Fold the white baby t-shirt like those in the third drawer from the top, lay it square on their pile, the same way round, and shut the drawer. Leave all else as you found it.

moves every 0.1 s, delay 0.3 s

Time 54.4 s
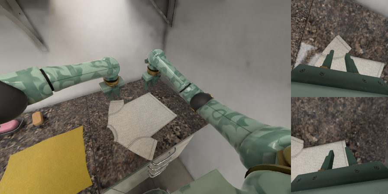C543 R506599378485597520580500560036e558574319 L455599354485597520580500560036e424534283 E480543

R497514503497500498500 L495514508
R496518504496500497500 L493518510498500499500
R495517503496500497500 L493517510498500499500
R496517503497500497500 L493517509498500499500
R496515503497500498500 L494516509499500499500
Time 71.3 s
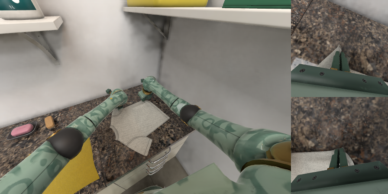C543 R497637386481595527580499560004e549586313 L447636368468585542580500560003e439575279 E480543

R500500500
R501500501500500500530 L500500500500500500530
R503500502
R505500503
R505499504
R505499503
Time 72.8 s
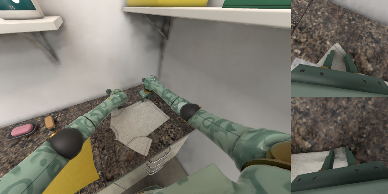C543 R499637388481595527580499560034e549585313 L447637368468585542580500560033e439575279 E480543

R503485498499500500500 L502484497
L501494499
R500499500
hold
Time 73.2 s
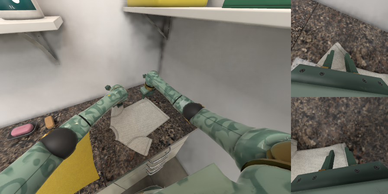C543 R501627387480595526580500560034e552584314 L448627366468585542580500560033e434575278 E480543

R500499499500499500492 L501499498499501500492
R504499495499494499500 L508498491498504499500
R508498491499489498500 L515497483496508498500
R510497488499485497500 L518496478496510498500
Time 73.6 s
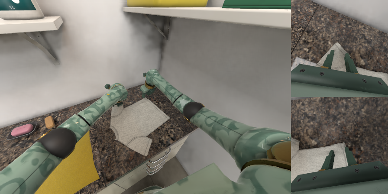C543 R501626387480595526580500561034e552584315 L449626366468585542580500560033e434575278 E480543

R510496487498484497500 L519496477495510498500
R511497488498485497500 L518497478495510498500
R511497489498486497500 L518497479495510498500
R510497489498485497500 L518497478495510498500
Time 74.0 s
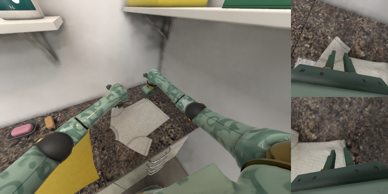C543 R504625384479595522570499571026e555585314 L454625360474588541585501552025e430578276 E480543

R510497488498485497500 L519496477495510498500
R510497488498485496500 L519497477495510498500e496505496
R511497489498485496500 L518497478495510498500
R510497489498485497500 L518497478495510498500
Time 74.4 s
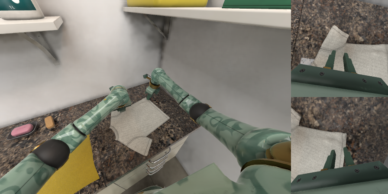C543 R508624379480597514553499585026e560585314 L461623351483591538592502539025e427582273 E480543

R511497488498485497500 L519496478495510498500
R511497488498485497500 L519496477495510498500
R511497488499486497500 L519497478495510498500
R511499488499486497500 L517499479496509499500
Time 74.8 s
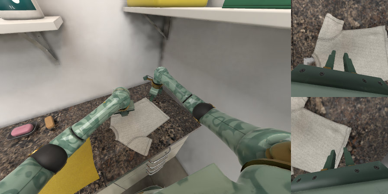C543 R512623374482598507532499595026e563585314 L469622341491594534597501524025e426585271 E480543

R511501487500486497500 L516501481497508500500
R512501487500487496500 L515503482497508500500
R512501486500487496500 L515503481497508500500
R511502486501486497500 L515503481498508500500
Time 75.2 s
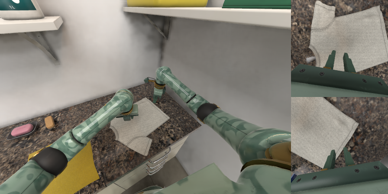C543 R517622369485599502511500599026e568584313 L477621332497596529599500510025e426587270 E480543

R511502486501486497500 L515503482498508500500
R512501486500486496500 L515503482497508500500
R512501487500487496500 L515502482497508500500
R512502487500487497500 L515503482498508500500
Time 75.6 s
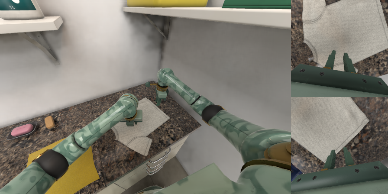C543 R522623364490600500491499600026e573585311 L483622324500597526600500498025e427589268 E480543

R511502486500486497500 L515503481498508500500
R512502487501486497500e510503493 L515503481498507500500
R511501488501488497500e509503494 L514502483498507500500
R507501492500493498500 L509501489498505500500
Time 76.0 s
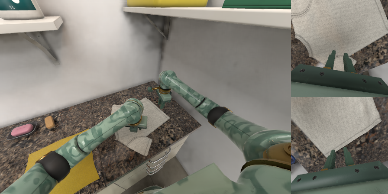C543 R527624358495600499471499596026e579586309 L489623317503597522599500486025e429590267 E480543

R502500497500497499500
hold
hold
R504503494500497500500 L505503493499502501500
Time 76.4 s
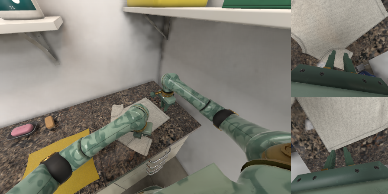C543 R531624353499600500456500590026e583587307 L495624310505598519597500477025e431591267 E480543

R509506490500494500500 L510506487499505501500
R511508488500492499500 L512508485498506501500
R510508488500492499500 L512507485498506501500
R510508488500492500500 L511508486498506501500
